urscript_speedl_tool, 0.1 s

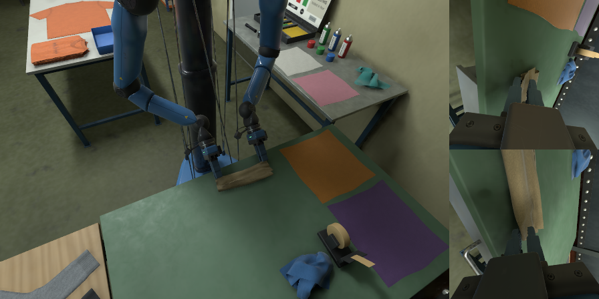R -14 824 526, 33 61 -71, 26 -79 -56, 14. L 184 823 613, 33 61 -72, 26 -79 -56, 14. Base. Camera 1007, 1 78 63, 100 -2 0

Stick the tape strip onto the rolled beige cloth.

speedl(in_tool([0.000, 0.030, -0.099, 0.00, 0.00, 0.00]), a=5) # right
rq_move(209) # right
speedl(in_tool([-0.006, 0.027, -0.101, 0.00, 0.00, 0.00]), a=5) # left
rq_move(207) # left
set_base([0.000, 0.000, 0.00])
